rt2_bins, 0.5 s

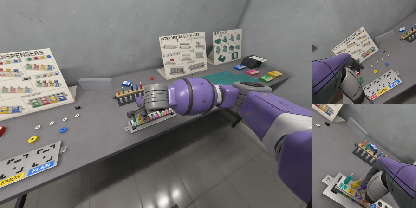R 498 -116 53, 4 1 -100, 100 0 4, 1, tips 15 34 124, 16 56 125, 7 45 63, -10 42 56. L 379 358 323, 0 0 -100, -100 0 0, 96, tips 15 12 123, 21 -106 124, 4 -106 125, -13 -107 122. Base. Head -25 45. Camera 185 -35 441, 64 -31 -70, -43 -90 0

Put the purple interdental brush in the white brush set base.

0 128 128 129 128 128 128 254 128 119 131 127 138 132 128 128 128 128 128 128 128 128 128 128 128 128 0 128 128 128 128 128 128 128 128 128 128 128 128 128 128 128 128 128
